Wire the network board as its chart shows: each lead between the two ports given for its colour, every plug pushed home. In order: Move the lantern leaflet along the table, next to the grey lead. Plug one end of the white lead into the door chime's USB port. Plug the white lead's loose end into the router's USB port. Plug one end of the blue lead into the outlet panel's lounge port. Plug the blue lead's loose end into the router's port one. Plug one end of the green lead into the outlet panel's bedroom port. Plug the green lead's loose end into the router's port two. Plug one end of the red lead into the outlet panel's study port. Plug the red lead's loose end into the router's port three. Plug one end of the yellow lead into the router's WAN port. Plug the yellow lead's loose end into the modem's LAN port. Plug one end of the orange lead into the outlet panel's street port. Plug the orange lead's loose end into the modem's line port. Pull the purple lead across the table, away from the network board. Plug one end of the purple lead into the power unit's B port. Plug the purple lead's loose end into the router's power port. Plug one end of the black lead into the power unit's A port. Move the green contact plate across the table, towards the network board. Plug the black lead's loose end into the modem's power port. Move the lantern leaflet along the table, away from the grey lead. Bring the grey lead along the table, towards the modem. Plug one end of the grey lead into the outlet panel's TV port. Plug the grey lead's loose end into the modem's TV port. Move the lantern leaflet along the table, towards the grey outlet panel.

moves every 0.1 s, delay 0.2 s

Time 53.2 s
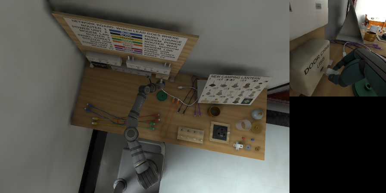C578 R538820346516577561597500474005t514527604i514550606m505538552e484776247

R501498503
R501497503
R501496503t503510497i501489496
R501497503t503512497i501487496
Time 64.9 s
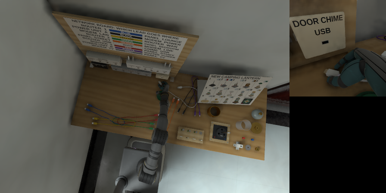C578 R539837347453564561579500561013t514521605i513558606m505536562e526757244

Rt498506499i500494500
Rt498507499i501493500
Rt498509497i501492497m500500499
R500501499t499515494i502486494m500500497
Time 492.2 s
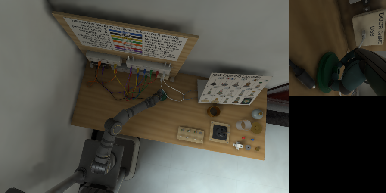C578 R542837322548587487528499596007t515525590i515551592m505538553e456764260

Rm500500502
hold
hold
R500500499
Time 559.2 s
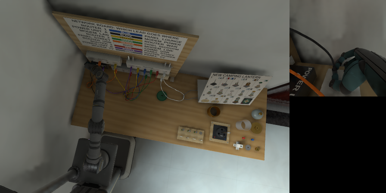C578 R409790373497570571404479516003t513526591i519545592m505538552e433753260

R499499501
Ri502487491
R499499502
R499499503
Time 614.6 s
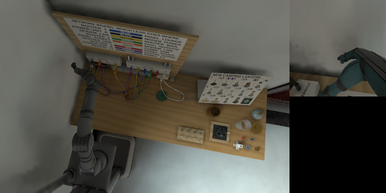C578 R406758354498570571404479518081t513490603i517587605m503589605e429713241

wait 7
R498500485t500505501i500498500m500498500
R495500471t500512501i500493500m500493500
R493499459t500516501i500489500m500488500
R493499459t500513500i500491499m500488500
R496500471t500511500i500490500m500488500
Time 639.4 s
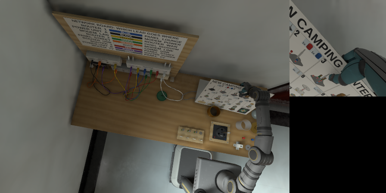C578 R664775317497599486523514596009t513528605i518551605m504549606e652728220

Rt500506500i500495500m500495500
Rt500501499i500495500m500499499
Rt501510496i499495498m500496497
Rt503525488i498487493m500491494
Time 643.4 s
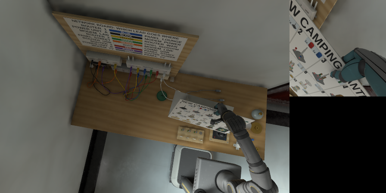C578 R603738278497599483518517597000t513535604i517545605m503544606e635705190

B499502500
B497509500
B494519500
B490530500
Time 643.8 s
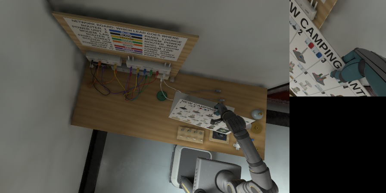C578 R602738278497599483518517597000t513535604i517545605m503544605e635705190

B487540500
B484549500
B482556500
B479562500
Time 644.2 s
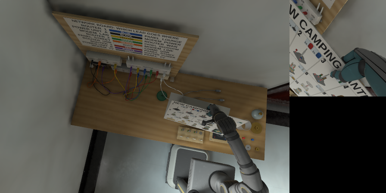C578 R589738276497599483518517597000t513535604i517545605m503544605e624705189

Rt502535478 B478567500
B477570501
B477571501
B477570500
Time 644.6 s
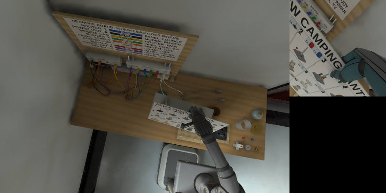C578 R563738273497599483518517597000t513535604i517545605m503544605e599705186

B478567500
B479563500
B481557500
B483550500
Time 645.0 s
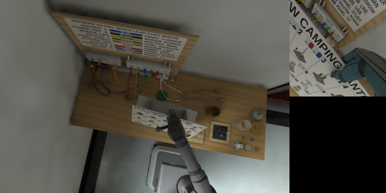C578 R534738270497599483518517597000t513535604i517545605m503544606e570705182

B486541500
B489532500
B493521500
B497511500
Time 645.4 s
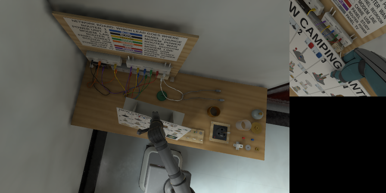C578 R514738267497599483518517597000t513535604i517545605m503544606e548705180

hold
hold
hold
hold
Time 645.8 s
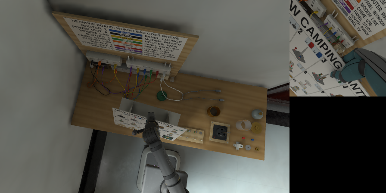C578 R510738267497599483518517597000t513535604i517545605m503544606e542704179

R501514497500498500500
R502529494500496500500
R502543491500495500500
R502546490500494500500
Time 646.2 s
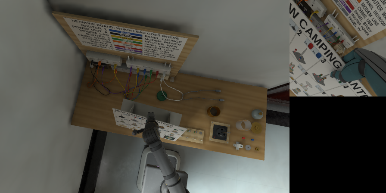C578 R510740266497599483517517597000t513535604i517545605m503544606e542704179

R502546490499495500500
R502546492499495500500
R502544494
R501541497
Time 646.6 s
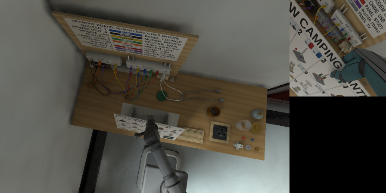C578 R510756263498598483511517598000t513535604i517545605m503544606e543703174

R501533498500499500500
R501525500
R501518502t501534479i498477486m501486491
R502514506499500501500
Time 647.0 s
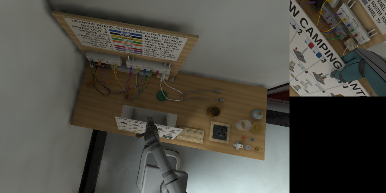C578 R510769262499598482509518598000t513535604i517545605m503544606e544703174

R503511511496500501500
R504509517494500501500
R505508521493500501500
R506508522492500501500
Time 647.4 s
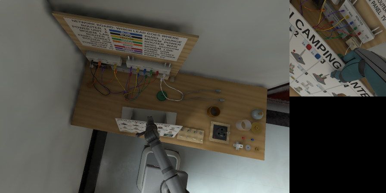C578 R511775264498598480508520598000t512535604i518544605m504544605e543704177

R505508522492500501500
R505509521493500501500
R504508518494500501500
R504508515495500500500
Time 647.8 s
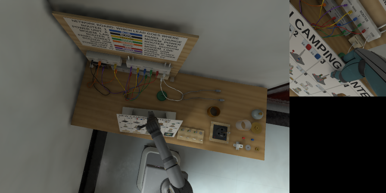C578 R512777271497596471508529595000t512535604i518544605m504544605e544708187

R503506512496500500500
R503505510497500500500
R502504507
R502502503
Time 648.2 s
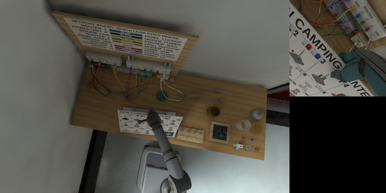C578 R513780276497594465508535593000t512535604i518544605m504544605e543713195

hold
hold
Rt501527486i498483491m500489494
R501500500t500510496i499494497m500496498
Rt500499500i500501500m501500500
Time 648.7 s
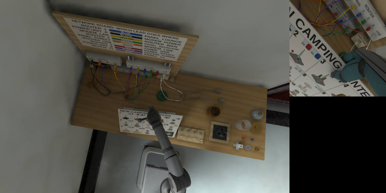C578 R513781277497593464508536593000t512535604i518544605m504544605e543714197

Rt500499500i500501500m502501500
Rt500499500i500501500m500502500
Rt500498500i500502500m500502500
Rt500494500i500505500m501506500
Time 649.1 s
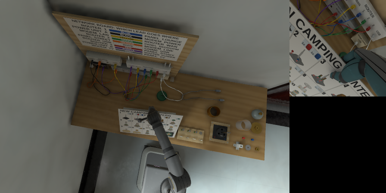C578 R514781277497593465508536593001t512533605i518546605m503546606e543714197

Rt500489500i500513500m501512499
Rt501485500i500518500m501516499
Rt501487500i500512500m500512500
Ri500505500
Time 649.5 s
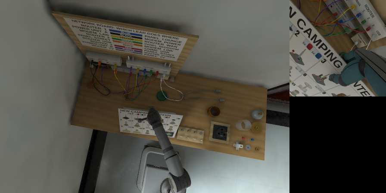C578 R513781277497593465508535593017t512525605i518555605m504555605e543714197

hold
hold
hold
hold
hold
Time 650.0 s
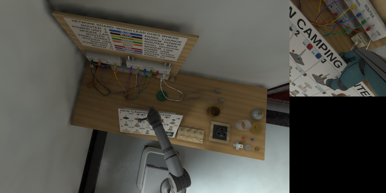C578 R513781277497593465508535593036t513515605i518564605m504564606e543714197

R501498500
R501487504
R501474510
R502458516
R502452519
R503462514
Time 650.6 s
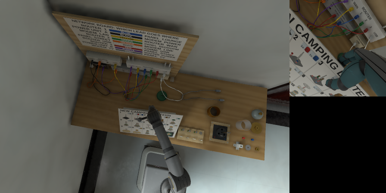C578 R513776279497594465508535593036t513515605i518564605m504564606e543715197

R502479507
hold
R501498500
hold
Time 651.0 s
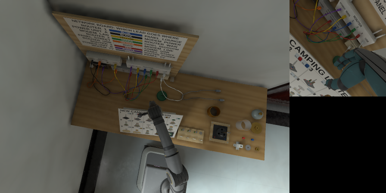C578 R514765283497593465508536593037t513515605i518564605m504564606e542718201

hold
Ri500501500m500499499
Rt500494501i499508501m500491496
Rt500485501i497517501m500481483
Rt500479499i496521499m501476468
Rt500481497i496517497m501483464
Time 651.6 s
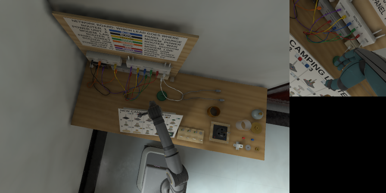C578 R514765283497593465508536593039t513512605i517569606m504558603e542718201

Rt500488498m501492478
hold
Rm500500496
hold
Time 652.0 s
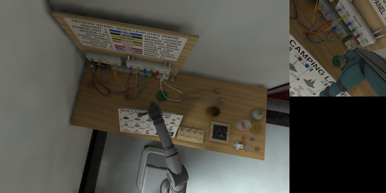C578 R514765283497593465508535593060t513490603i513588604m505537566e542718201

Rm500500497
hold
R513499500501499500500t500505501i500490499
R533499499504498500500t500509500i500483491
R554498498507497500500t500511495i500483487
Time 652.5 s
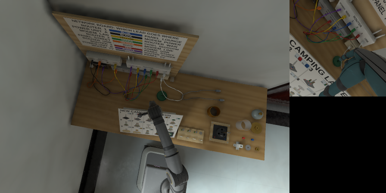C578 R514765283497593465508535593061t513490603i513589604m505537562e542718201

R566499497508497500500t500513488i500489489
R570499497509497500500t500511487i501490495
R569499498509497500500t500511491i501490499
R569499498509497500500t501511496i501495500
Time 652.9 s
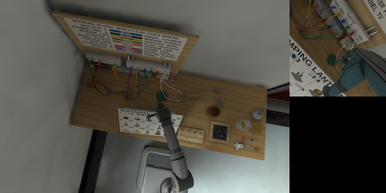C578 R528764283498596470506530595037t513503600i513569593m505536562e548713195

R569499497509496500500t501510499i501495500
R569499497509496500500t500504499i500497500
R569499497509496500500
R569499498509497500500t500500499
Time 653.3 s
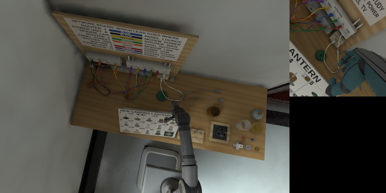C578 R550764283499598480502520598020t514516591i514560592m505536562e555709188

R569500498509497500500t500502500
R569500498509497500500
R567500498509497500500t500503500i501496499m500500499
R554499498507497500500t501501500i500499500m501500500
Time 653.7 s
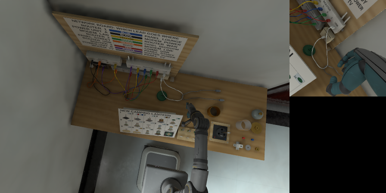C578 R573764282499600491498509600016t514518590i514558592m505536562e561708184

R533499499t501501500i500501500
Rm500500501
R503500500
hold
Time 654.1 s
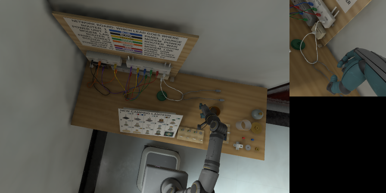C578 R592764281500600499494501600013t514521590i514557591m506536562e568710183

hold
hold
hold
R499500500
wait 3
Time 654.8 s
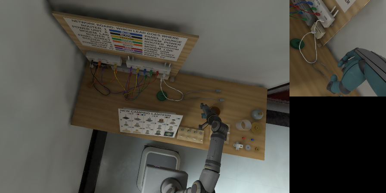C578 R593764281500600499494501600014t514521590i514558591m505536563e568710183

hold
B504500500
B517501500
B534502500
B546502500
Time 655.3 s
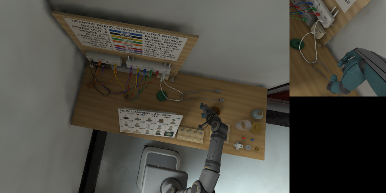C578 R592764282500600499494501600014t514521590i514558591m505536563e568710184

B548502500
B540502500
B524501499
hold
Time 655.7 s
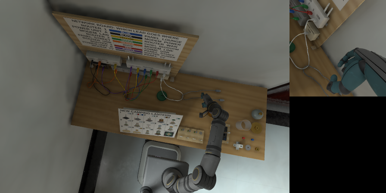C578 R595764300500600499494501600014t514521590i514558591m505536563e571710199

hold
hold
hold
hold
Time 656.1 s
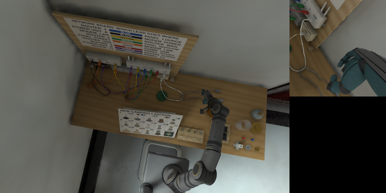C578 R596764303500600499494501600014t514521590i514558591m505536563e572710205

hold
R500503501
R501523505
R502546511
R504564515
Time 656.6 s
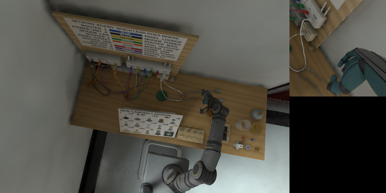C578 R596764303500600499494501600014t514521590i514558591m505536563e572710205

R504570517
R504571516
R503571516
R503571516
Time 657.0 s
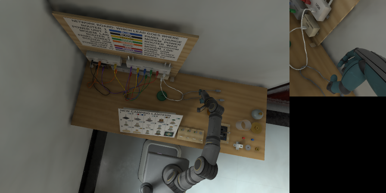C578 R597782307499600499494501600014t514521590i514558591m505536563e576715210

R504571516501500499500
R504567516
R503560514
R502541509
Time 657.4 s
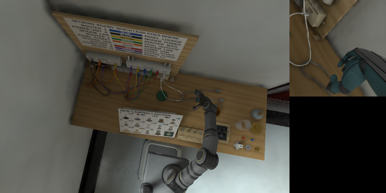C578 R598805312499600499494501600014t514521590i514558591m505536563e581725219

R501521504
hold
hold
hold
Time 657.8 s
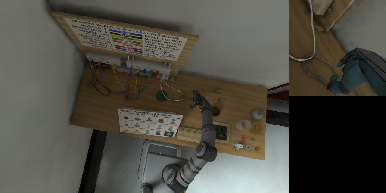C578 R599821316500600499494501600014t514521590i514558591m505536563e585735225

R497508509500496500500
R493516517500492500500
R489524524500488500500
R488526525501487500500
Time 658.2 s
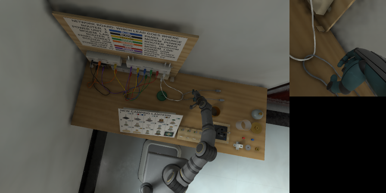C578 R598822317500600500492500600014t514521590i514558591m505536563e585735225

R488527525501487500500
R489527524501488500500
R492526518500491500500
R495524512500494500500
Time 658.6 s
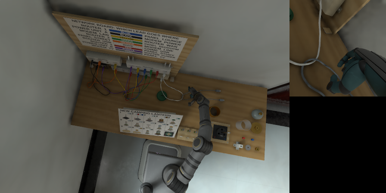C578 R594831326500600500478500597014t514521590i514558591m505536563e585749232

R498520505
R499515502
R500509500
R501504500501500500500
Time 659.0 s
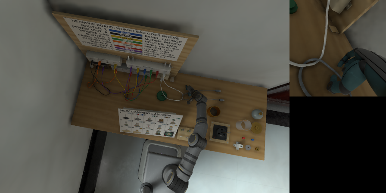C578 R593839330500600499471501596014t514521590i514558591m505536563e582762236

hold
hold
hold
Rt500505500i500496501
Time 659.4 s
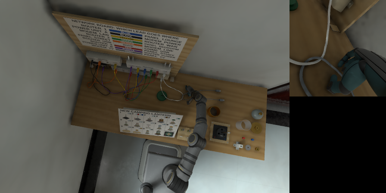C578 R593840330500600500471500596014t515521590i514558591m505536563e582764236

hold
Ri500496501
Ri500496500
Ri500496500
Rt500502500i500496500
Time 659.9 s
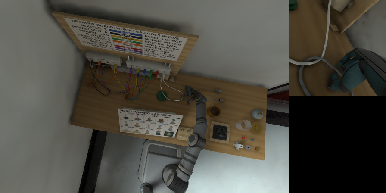C578 R593840330500600500471500596007t515525590i515554591m505536563e582764236

R500501499t500502500i500496501
Rt500503500i500496501
Ri500496501
Rt500503500i500496500
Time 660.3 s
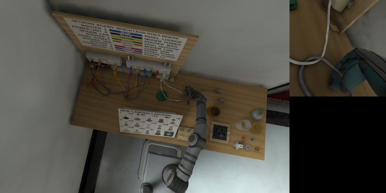C578 R593840330500600500471500596003t515527590i515549591m505536563e582764236

Rt500503500i501496500
Rt500504500i501496500
Rt500504500
Rt500504500
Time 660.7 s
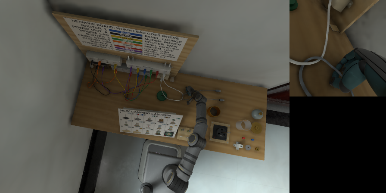C578 R593840330500600500471500596000t515531590i516545591m505536562e582764236

Rt500504500
Rt500502500i499500500
Rt501505497i501495497m500500499
Rt502510493i502489493m500500497
Rt503514490i503486490
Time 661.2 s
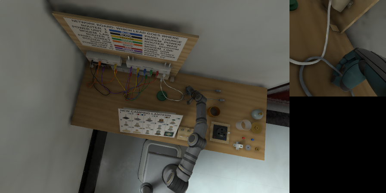C578 R593840330500600500471500596000t514534591i516543591m505536563e582764236

Ri502487491m500500497
Rt503514491m500500497
hold
Rm500500497
hold
Rm500500497
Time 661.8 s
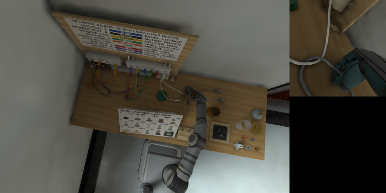C578 R593840330500600500471500596000t514535590i516542591m505536557e582764236

hold
Rm500500498
Rm500501498
R499495499
R496486498
R493471496i503487491
R489457493501500500500
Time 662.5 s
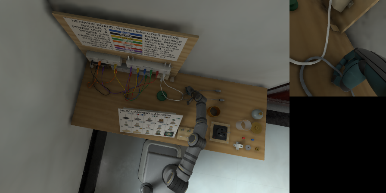C578 R592840330500600500471500596000t514535590i516542591m505537553e582764236

R487447491502501501500t503514491
R485443490502501501500
R485442490502501501500
R485442490503501501500
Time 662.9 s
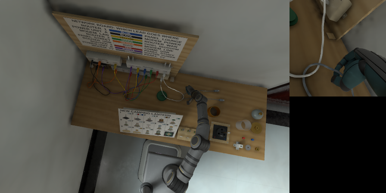C578 R589829328500600501471499596000t514535590i516542591m505537553e583751233

R486442490504502502500
R487441490505502502500
R487441490506503502500
R487441490506503502500
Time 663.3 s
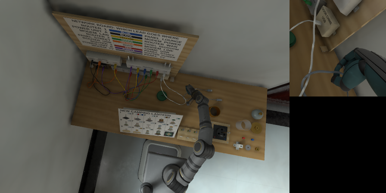C578 R584810325499600505473495596000t514535590i516542591m505537553e582735227

R487441490507503502500
R488441490507502503500
R489441491508502502500
R490441491508502502500
